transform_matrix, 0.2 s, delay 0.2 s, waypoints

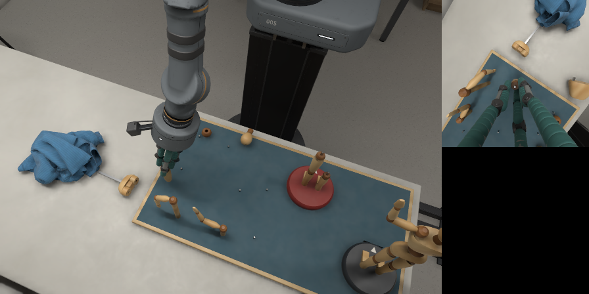R 497 -171 119, 20 -19 -96, -26 -96 14, 20. Base. Camera 798 92 891, -46 -17 -87, -37 93 1
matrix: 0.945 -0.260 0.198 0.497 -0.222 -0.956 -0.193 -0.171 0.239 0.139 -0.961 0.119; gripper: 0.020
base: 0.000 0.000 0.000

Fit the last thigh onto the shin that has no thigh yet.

matrix: 0.964 -0.135 0.230 0.486 -0.097 -0.981 -0.171 -0.117 0.248 0.143 -0.958 0.175; gripper: 0.000
